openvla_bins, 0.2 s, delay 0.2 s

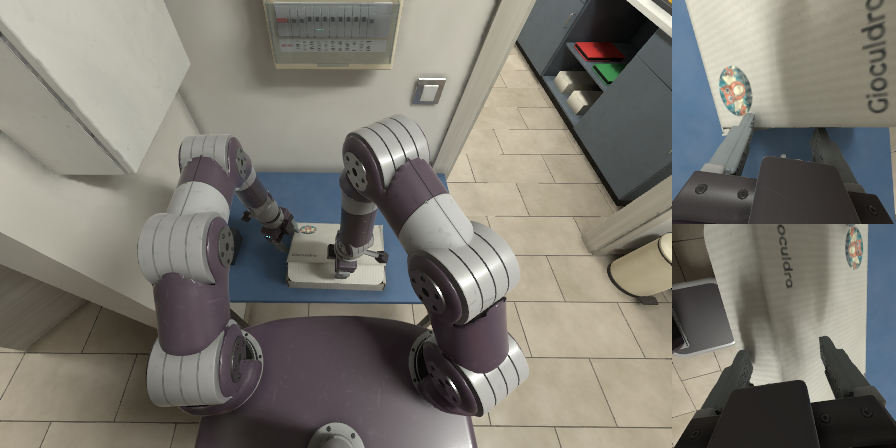R 12 104 820, -13 33 93, 2 -94 34, 80. L -150 50 928, 25 51 82, -39 83 -40, 67. Base. Head 0 58. Camera 915, 0 -53 -85

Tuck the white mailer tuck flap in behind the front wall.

128 130 127 128 131 128 192 128 128 128 128 128 128 181 128 128 128 128 128
